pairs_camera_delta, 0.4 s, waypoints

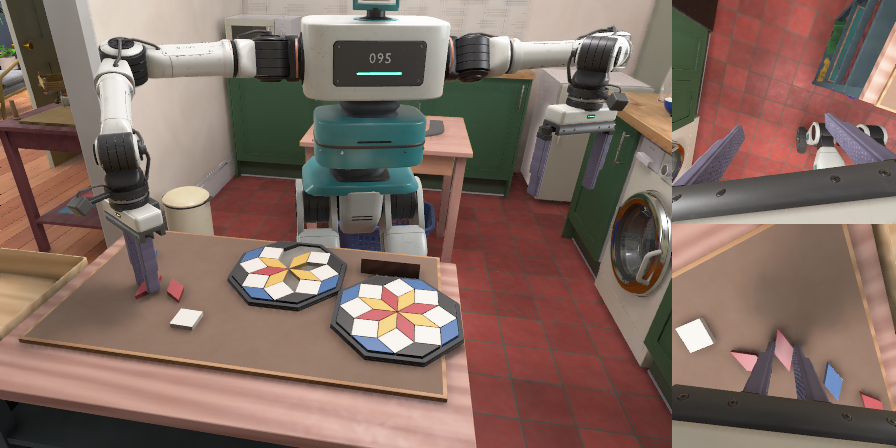R -360 109 878, -1 88 48, -75 -32 58, 28. L 470 -80 958, -2 88 47, -96 12 -27, 128. Base. Camera 545, 1 -88 -48

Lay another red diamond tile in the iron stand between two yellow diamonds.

R: position x=+4 y=-13 z=-6 rotation rx=+0.0 ry=+0.7 rz=+0.4 grip=-5 | L: position x=+0 y=+0 z=+0 | base forward=+0 left=+0 turn_left=+0.0
